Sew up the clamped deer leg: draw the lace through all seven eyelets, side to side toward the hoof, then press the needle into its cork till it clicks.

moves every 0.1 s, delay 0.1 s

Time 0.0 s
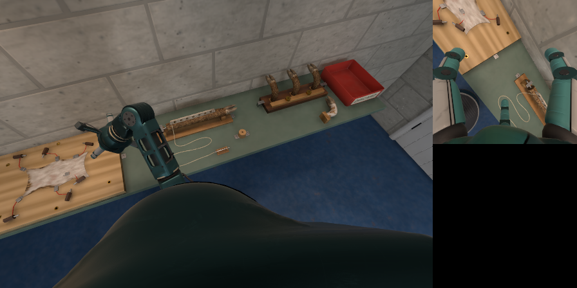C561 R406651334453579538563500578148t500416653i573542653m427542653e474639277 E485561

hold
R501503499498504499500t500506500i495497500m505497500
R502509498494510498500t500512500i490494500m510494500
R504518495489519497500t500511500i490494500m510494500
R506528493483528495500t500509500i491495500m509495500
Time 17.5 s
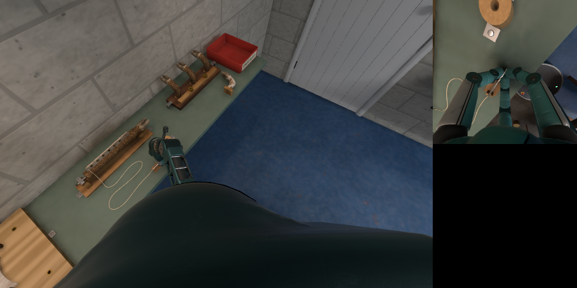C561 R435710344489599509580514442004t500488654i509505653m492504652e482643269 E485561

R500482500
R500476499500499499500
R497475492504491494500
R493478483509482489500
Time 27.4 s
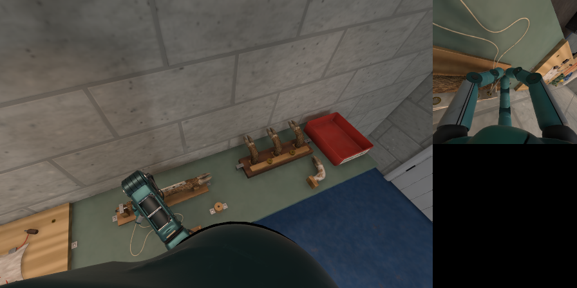C554 R423692303451585480424447463004t500488654i509505653m492505652e483647260 E517554

R494500516
R494500516
R495501513
R497500508
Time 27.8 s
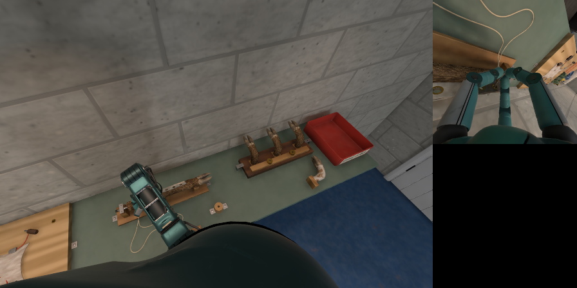C554 R420693309451585480424447463004t500488654i509505653m492505652e480644265 E517554

hold
hold
hold
Rt500498500i498499500
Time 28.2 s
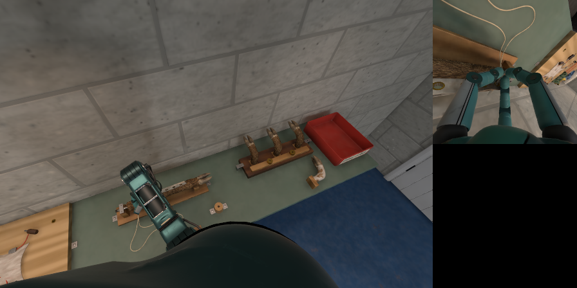C554 R420693310451585480424447463004t500488654i509505653m492505652e479644267 E517554

hold
Rt500498500
Rt500498499i498499499
Rt500498500i497499499
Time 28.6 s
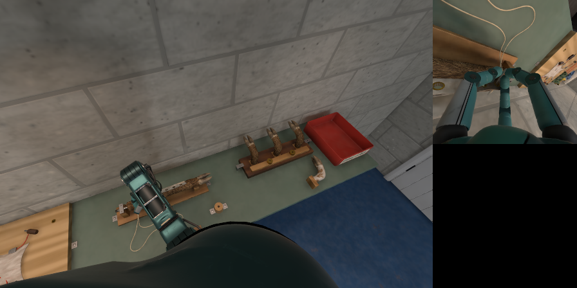C554 R420693310451585480424447463006t500485654i508504653m492505652e479644267 E517554

Rt500498500i499499499m501500500
Rt500498499
Rt500498500
Rt500498500
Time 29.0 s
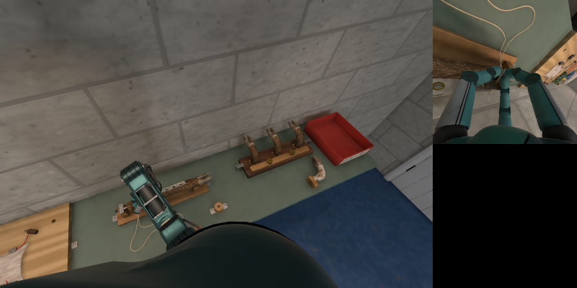C554 R420693310451585480424447463007t500482653i507504652m492505653e479644267 E517554

Rt500498500i501500500
Rt500498500
Rt500498500
R501499500t500498499i499500500
R503492501501500500500
R504484503502500500500
R500478510503500501500
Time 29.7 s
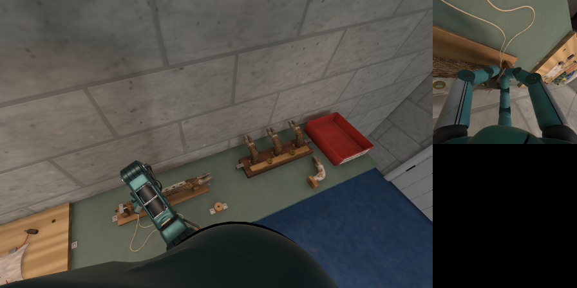C554 R420691310451585480424447462010t500479653i508505653m492504653e479644267 E517554

R493478520503500502500
R487489530499500500500
R484502534495500498500
R489511525496500498500
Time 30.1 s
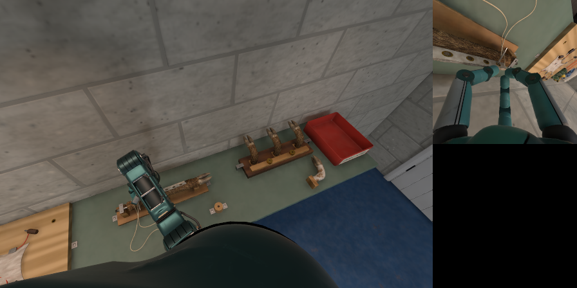C554 R418684318450585483425447461010t500478652i508504653m492504653e475641273 E517554

R496515510
R501511500
R501503498500501500500
R501500499
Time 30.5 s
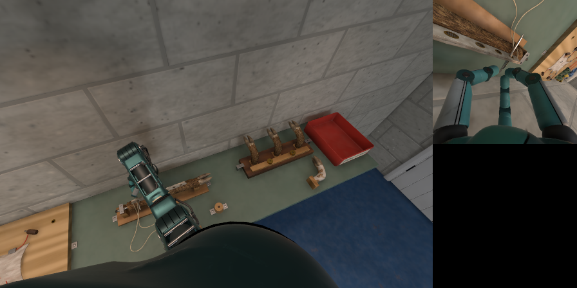C554 R415689324451585479424447463010t500478652i508504653m492504653e471636278 E517554

hold
hold
hold
hold
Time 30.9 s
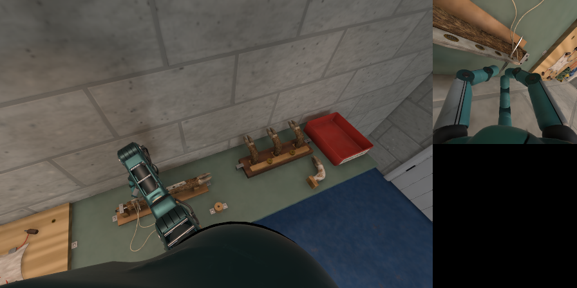C554 R415689324451585479423447464010t500478652i508504653m492504653e471636279 E517554

hold
hold
R498503499501499500500
R495505498
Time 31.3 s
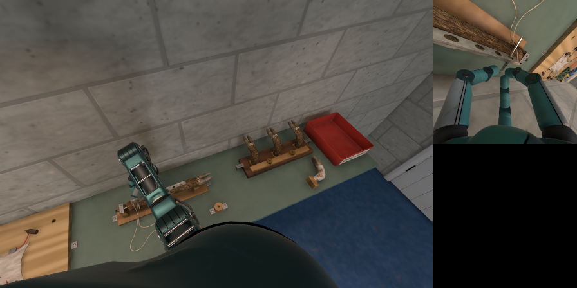C554 R415689324451585479423447464010t500478652i508504653m492504653e471636279 E517554

R494507497500499500500
R495506498500499500500
R498505499
R500503500
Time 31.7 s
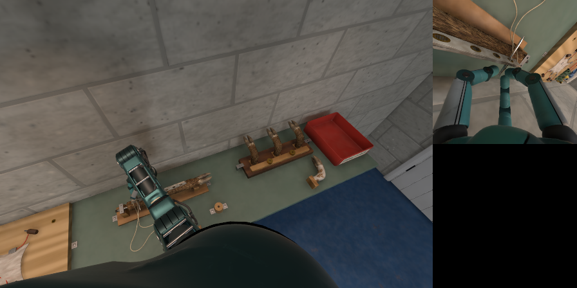C554 R413691323452585479424447462010t500478652i508504653m492504653e470636278 E517554

hold
R502501500
hold
hold
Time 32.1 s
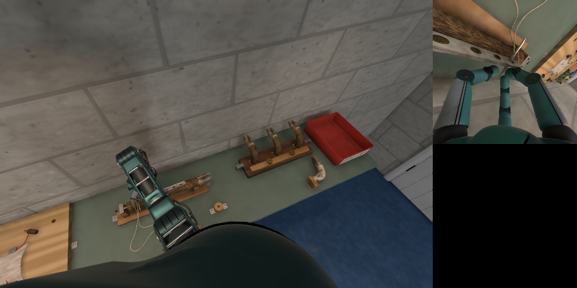C554 R413692323452585479424447462010t500478652i508504653m492504653e470636278 E517554

hold
hold
hold
Rt500502501
hold
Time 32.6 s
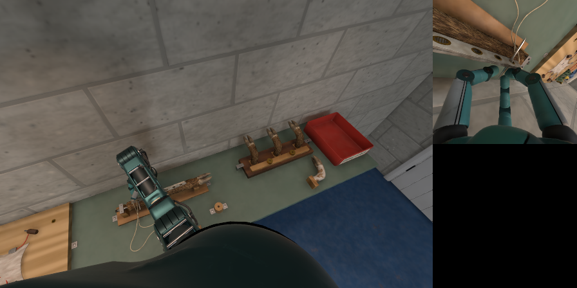C554 R413692323452585479424447462010t500478652i508504653m492504653e470636278 E517554

Rt500502501i499499499
Rt500503501
Rt500503500
Rt500504499
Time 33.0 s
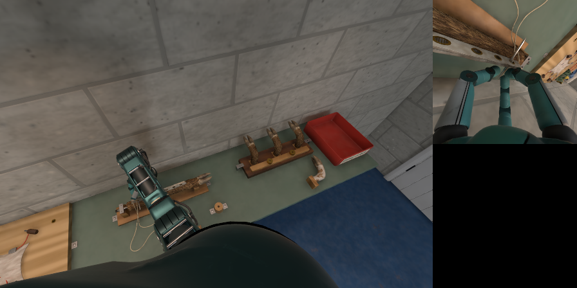C554 R413692323452585479424447462007t500482654i507504652m492504653e470636278 E517554

Rt500505499i500500501
Rt500505499i500500501
Rt500504499i499500500
Rt500505498
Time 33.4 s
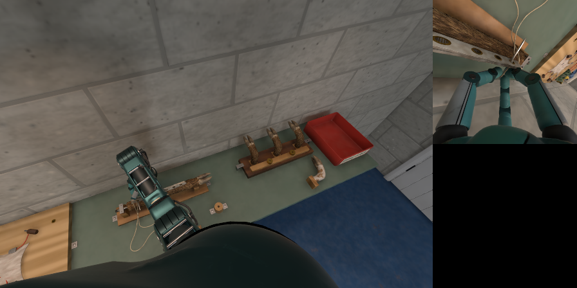C554 R413692323452585479424447462005t500486653i508504653m492505653e470636278 E517554

Rt500506498i500500499m502499500
Rt500506498i501501500
Rm503498499
Rt500506497m504498498
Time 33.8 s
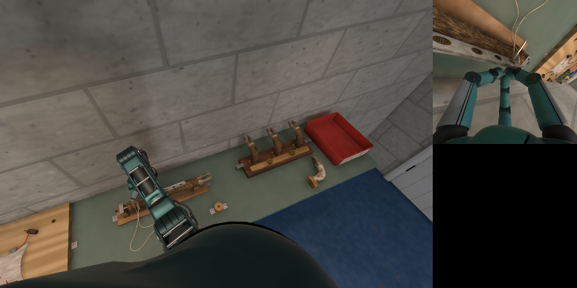C554 R413692323452585479424447462004t500487653i508505653m492505653e470636278 E517554

Ri500500499m503498498
hold
hold
hold
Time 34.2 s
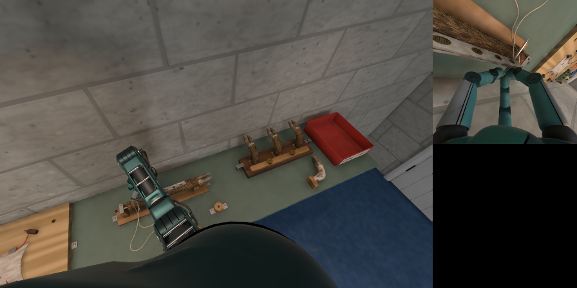C554 R413692323452585479424447462004t500488653i508505652m493504653e470636278 E517554

R498500506
R495500512
R492499517
R491499519501500500500
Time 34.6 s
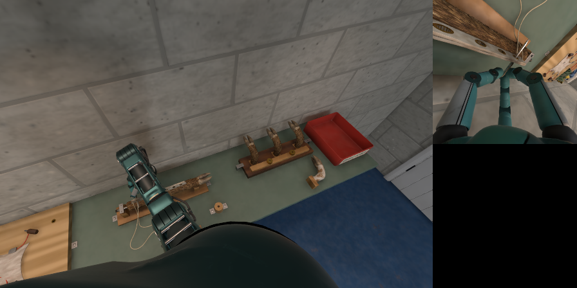C554 R412692327452585479424447462004t500488653i509505652m493504653e469634281 E517554

R491497521503500501500
R493495522504500502500
R503496518503501501500
R515499513501502501500
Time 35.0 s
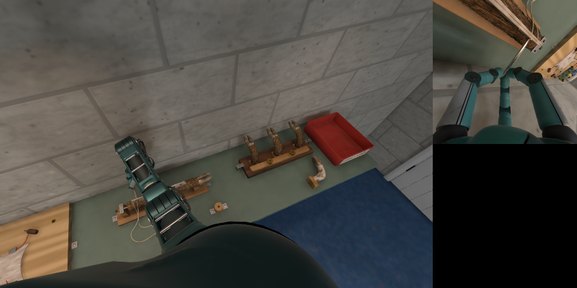C554 R409691335450585482425447460004t500488653i509505652m493504653e465628287 E517554

R519501508500502500500
R516501505500502500500
R509500503
hold
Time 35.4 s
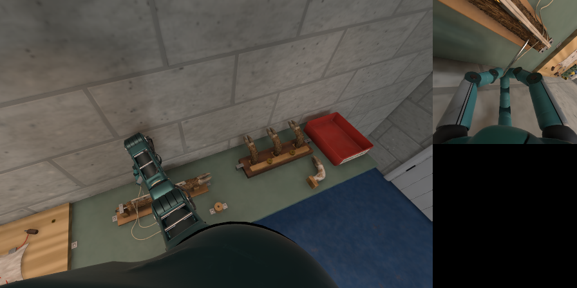C554 R415691339450585483424447462004t500488653i509505652m493504653e468629288 E517554

hold
R500500500
hold
hold
R501501498499501500500
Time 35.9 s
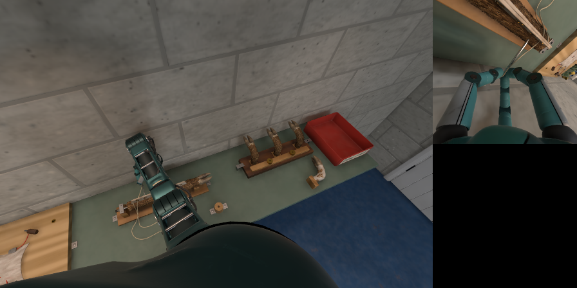C554 R416691339450585483424447462004t500488653i509505652m493504653e469630288 E517554

R502502496499503500500
R502502494
R503502493
R503501493
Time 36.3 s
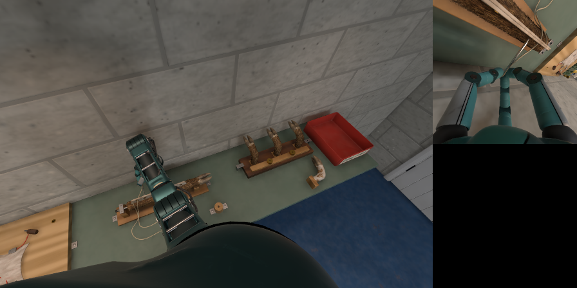C554 R416692338449585484423447465004t500488653i509505652m493504653e470631286 E517554

R503500492
R504500489
R506500487
R506501486
